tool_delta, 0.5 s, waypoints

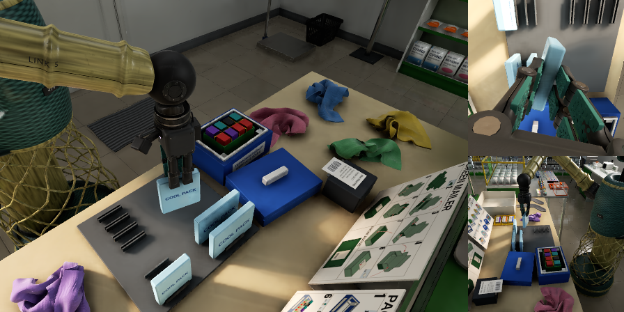R -91 500 455, -1 100 0, -46 0 89, 20. Base. Camera 756, 4 69 72, 100 -6 0

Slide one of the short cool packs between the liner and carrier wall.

R347627498500499564490 B500500500
